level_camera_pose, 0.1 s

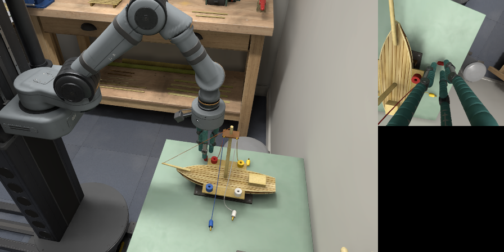R 56 755 706, -1 100 0, -75 -1 66, 25. Base. Camera 801, 0 67 74, 100 0 0
R514689426499600500425499566025 B500500500

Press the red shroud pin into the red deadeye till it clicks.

R514693426500600500425500566025
